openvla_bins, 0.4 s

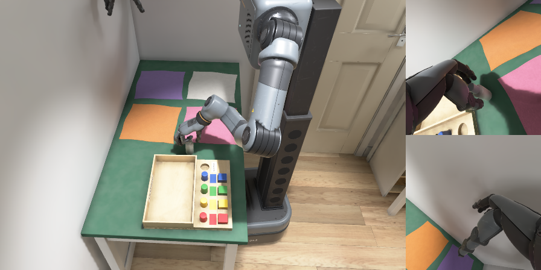R -288 -467 1178, 0 69 72, -100 7 -7, 96, tips 17 -13 122, 29 106 123, 6 107 125, -18 107 121. L -58 23 1327, 1 70 72, 100 -8 6, 52, tips 16 -12 124, 27 -81 125, 6 -81 125, -13 -40 66. Base. Camera 1051, 0 -69 -72

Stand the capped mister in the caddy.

128 128 128 128 128 128 255 128 128 128 128 128 128 128 128 128 128 128 128 128 138 139 128 128 128 126 128 128 128 128 129 128 128 129 128 128 128 128 128 128 128
